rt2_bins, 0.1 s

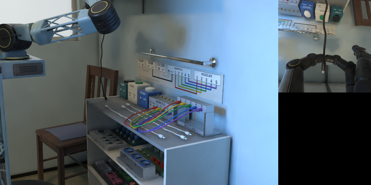R 609 45 519, 77 -1 -64, -1 100 -2, 0, tips 0 -12 159, 30 95 176, 0 9 160, -30 94 176. Camera -270 -1702 491, 52 83 -21, 85 -53 0

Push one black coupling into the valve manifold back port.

0 126 114 115 129 145 127 255 128 129 128 128 128 128 128 128 128 128 128 128
